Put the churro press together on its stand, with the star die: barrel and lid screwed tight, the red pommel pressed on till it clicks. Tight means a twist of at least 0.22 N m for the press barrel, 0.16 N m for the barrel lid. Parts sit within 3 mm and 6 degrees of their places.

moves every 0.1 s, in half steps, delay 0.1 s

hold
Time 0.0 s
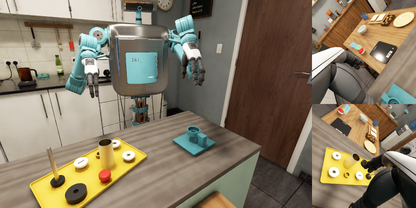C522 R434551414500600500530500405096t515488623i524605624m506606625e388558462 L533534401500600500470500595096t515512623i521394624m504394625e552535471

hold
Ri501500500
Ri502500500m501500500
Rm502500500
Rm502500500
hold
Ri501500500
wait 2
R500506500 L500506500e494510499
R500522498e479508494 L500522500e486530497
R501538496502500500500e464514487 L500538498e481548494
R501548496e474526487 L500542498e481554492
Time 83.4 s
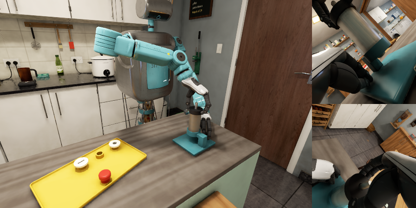C522 R545568405500600501572501430051t514510624i524576626m507577625e457502404 L559605408499578438501562578000t513452622i522449626m504449627e563564526

R498502498500612502500e597508526
R498504500500612502500e596504532
R498502500500612502500
R498504502500612502500e584508540
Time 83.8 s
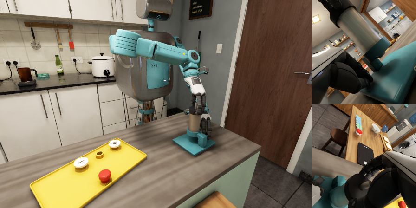C522 R544568404500600501510501401051t514510624i524576626m507577625e475503409 L559605408499578438501562578000t513452622i522449626m504449627e563563526

R500504502500610502500e581486547
R500502502500598502500e573474548
R502502502500582500500e556486541
R502502500500548500500
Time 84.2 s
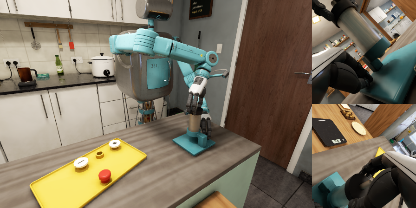C522 R543568404500600500431500428051t514510624i524576626m507577625e492502418 L559605408499578438501562578000t513452622i522449626m504449627e563564526

R502502500500518500500t504521498i498489498m499489498
hold
hold
Rt502515499i499492499m500492499
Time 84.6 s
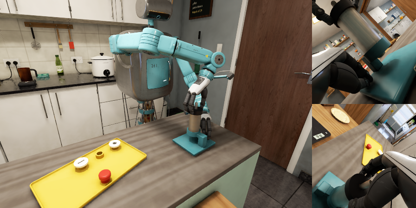C522 R543568404500600500417500444051t514510624i524576626m506577625e495502421 L559605408499578438501562578000t513452622i522449626m504449627e563563526

R504500501t500504500i500498500m500498500
R504500501502498500500t499499500i500501500m500501500
Rt500499500i500501500m500501500
R502502500500496500500t500498500i500501500m500501500
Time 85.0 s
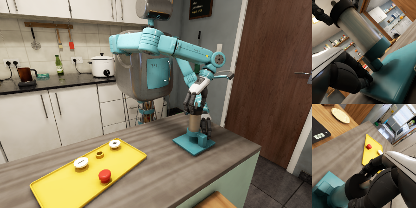C522 R544568405500600500418500443054t514509624i524578626m506579625e495501421 L559605408499578438501562578000t513452622i522449626m504449627e563563526

R502502500500490500500t500497500i500502500m500502500
R502500498500466500500t500494500i500508500m501507500
R502500498500436500500t500496500i500511499m501510499
R502500498500412500500t501500500i500507499m501507499e451470469
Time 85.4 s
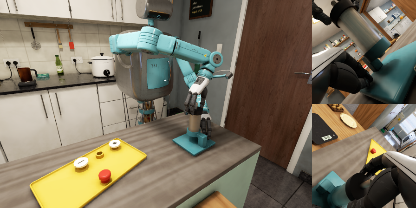C522 R544568405500600500429500430064t514504624i524584626m506584626e494501420 L559605408499578438501562578000t513452622i522449626m504449627e563563526

R500502498500400500500m500503500
R500500498500396500500i500499500e429468465
R502500498502394500500m500499500
R502500500502394500500m500499500e416480468
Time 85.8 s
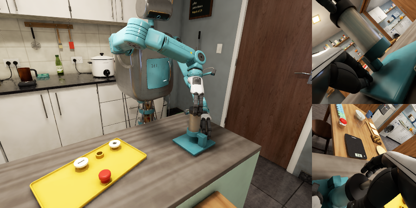C522 R544568404500600499493499400068t515505624i524588625m507589625e482494413 L559605408499578438501562578000t513452622i522449626m504449627e563563526

R502502500500394500500
R502500500500396500500e415496476
R500500498502396500500e420494483 Le498500500
R500500498502400498500
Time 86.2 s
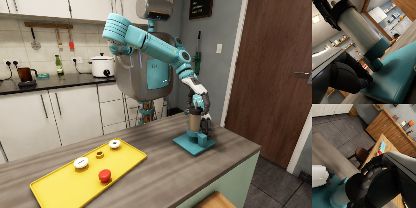C522 R544568405499600499565500424067t515506624i524588625m507588625e465492407 L559605408499578438501562578000t513452622i522449626m504449627e563564526

R500500498502406498500e458484496 Le494496497
R500502498502418500500
R505500495500432498500
R505500495500442498500
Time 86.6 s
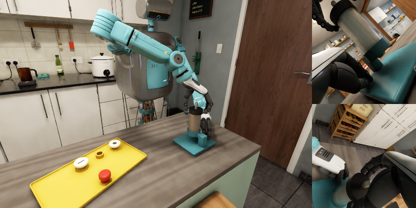C522 R544568406499600500598501479067t515506624i524588625m507588625e455489406 L559605408499578438501562578000t513452622i522449626m504449627e563564526

R503500496500442500500e483554491
R500500498500436500500e484584489
R498504498500428500500e499592494
R498504498500420500500e524580500
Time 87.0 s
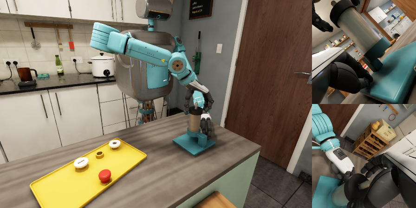C522 R544568405500600500597500523067t515506624i524588625m507588625e453499404 L559605408499578438501562578000t513452622i522449626m504449627e563563526

R500502500500408500500
R500500500500398500500
R502500500500394500500
R502502500498396500500
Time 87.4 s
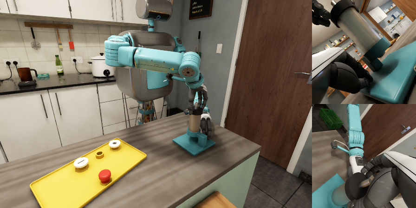C522 R544568405500600500561500579067t515506624i524588625m507588625e463511406 L559605408499578438501562578000t513452622i522449626m504449627e563564526

R500502500498404500500e616494546
R500502500498424502500
R500498498498458502500
hold
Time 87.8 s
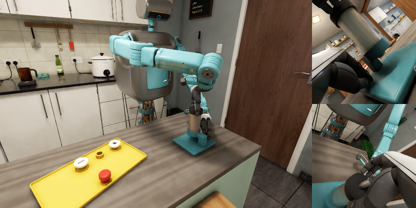C522 R544568406501600502505498600067t515506624i524588625m507588625e485512414 L559605408499578438501562578000t513452622i522449626m504449627e563564526

hold
R502502498498500502500
R502502498
Rt500502500i500498500m500499500
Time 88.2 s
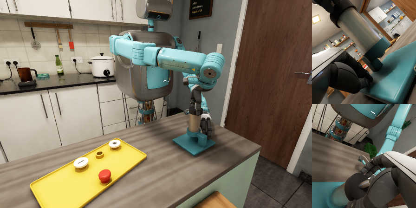C522 R544568406500600501502499600067t515506624i524588625m507588625e488512416 L559605408499578438501562578000t513452622i522449626m504449627e563564526

Rt500506500i500494500m500495500
hold
R500500498500502500500t500505500i500494500m500495500
Rt500501500i500499500m500499500
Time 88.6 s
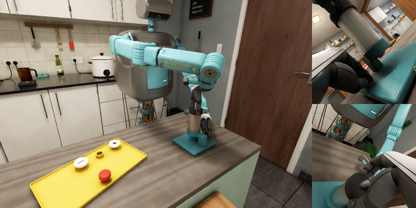C522 R544568406500600500502500600059t515509624i524583625m507584625e488512416 L559605408499578438501562578000t513452622i522449626m504449627e563564526

R502500498500502500500t500509500i500496500m500497500
Rt501520498i499492500m500492499
R502502500500504500500t502528496i499488499m500488498
R500502500500506500500t502524496m500491498
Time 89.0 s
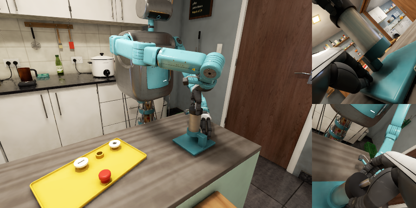C522 R544568405500600500504500600053t515512624i524580625m506581625e488512416 L559605408499578438501562578000t513452622i522449626m504449627e563564526

R502502500500528500500t501523496i499488498m499490498
R502502500500556500500t501518498i499491499m499492499e428494462
R502502498500582500500t501515498i499493499m500494499
R502502498500598500500t501512498i499494499m500496499
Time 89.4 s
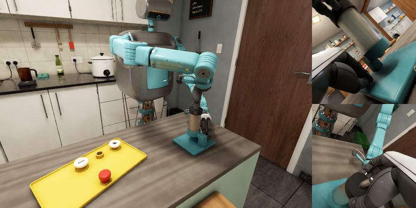C522 R544568405500600500525500597052t515512625i524579625m506579625e480512411 L559605408499578438501562578000t513452622i522449626m504449627e563564526

R502502498500604498500t500510499i499495500m500497500e390486470
R502500498500606498500t500509499
R503500496502596498500i499496500m500498500e431462489
R505502497502582498500
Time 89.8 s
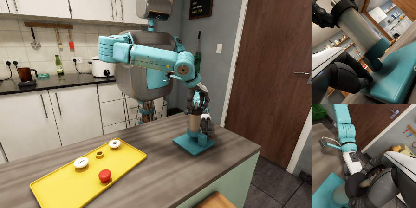C522 R544568405499600499588501548053t515512624i524580626m506580625e458508404 L559605408499578438501562578000t513452622i522449626m504449627e563564526

R504502499500574498500t500508499e476448500
R502500498500570498500t500508500
R502500498502566500500t500509500e498474502
R502502498502566500500t500510500e496508499
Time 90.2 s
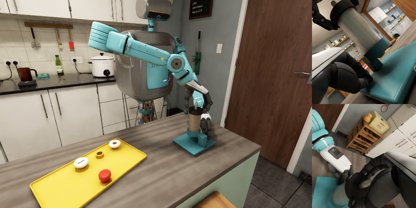C522 R544568405500600500600500497053t515511624i524579625m507580625e452498404 L559605408499578438501562578000t513452622i522449626m504449627e563564526

R502502498500574500500t501511499m500497499e500534498
R503502496500590500500t502512499i500495499
R503502496500600500500
R503500496500606500500t502511499
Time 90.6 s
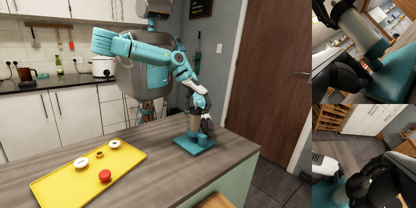C522 R544568405499600500587501451053t514512624i524579625m507580625e453502404 L559605408499578438501562578000t513452622i522449626m504449627e563563526

R501500496500608500500e581508513
R501500496498608500500
R501500496498608502500e595502527
R501500496500608502500
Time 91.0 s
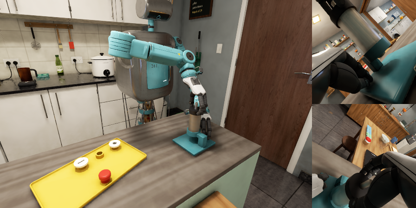C522 R544568405501600500520500402053t514511624i524579625m507580625e468504406 L559605408499578438501562578000t513452622i522449626m504449627e563564526

R500502498500608502500e588506539
R498502500500608502500t504512499i499496500e587484544
R498502500502602502500e581468547
R500500498502594502500e565484544
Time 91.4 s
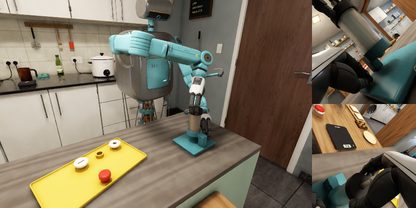C522 R544568405501600500454500411053t514511624i524579625m507580625e486504414 L559605408499578438501562578000t513452622i522449626m504449627e563564526

R500500498500570502500
R500500500500536502500
hold
Rt503510500
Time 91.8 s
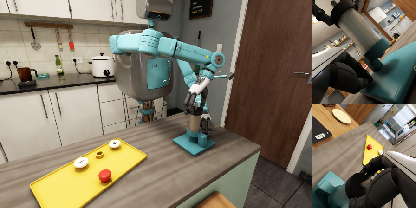C522 R544568405500600499418500443053t515512624i524579625m506580625e495503421 L559605408499578438501562578000t513452622i522449626m504449627e563564526

R500500498502502500500
hold
Rt502508500i500496500m500498500
Rt501503500i500499500m500499500
R500502498502498500500t500499500i500501500m500501500
R500502498502496500500t500499500i500501500m500501500
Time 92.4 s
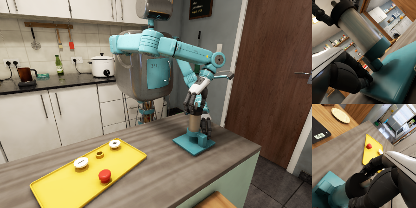C522 R544568405500600499417500444053t514511625i524580625m506580625e495503421 L559605408499578438501562578000t513452622i522449626m504449627e563564526

R500502498502492502500t500498500i500502500m500502500
R500500498500468502500t500498500i500503500m500503500
R500500500500438500500t501495500i500506500m500505500e469472478
R500500500502414500500i500506500m500505500
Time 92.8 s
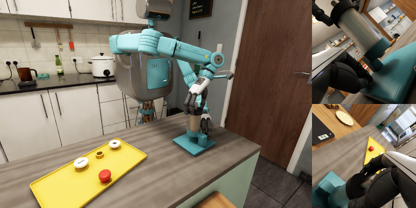C522 R544568405500600499424500435058t514509625i524582625m506582625e494502420 L559605408499578438501562578000t513452622i522449626m504449627e563564526

R500502498502402500500t501498500
R502502498500396500500m500502500e431470465
R502500498500394500500
R502500500500394500500
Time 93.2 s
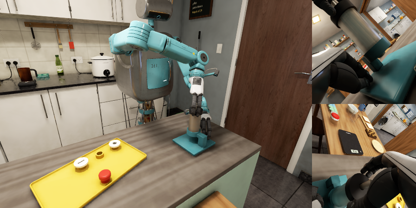C522 R544568404500600500482500402067t515505625i524588625m506587625e482495413 L559605408499578438501562578000t513452622i522449626m504449627e563564526

R500500500502394500500e416490472
R502500500502396500500
R502500498500396500500e422494484
R500502498500398498500
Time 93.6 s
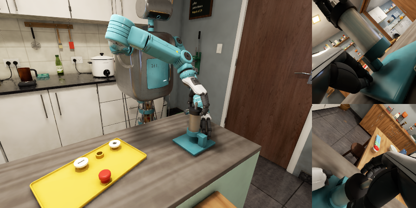C522 R544568405499600500548500412067t515506625i524588625m506588625e465493407 L559605408499578438501562578000t513452622i522449626m504449627e563563526

R500502498502402498500e454486496
R500502498502416500500 Le502504500
R505498497500432498500
R503500494500442498500
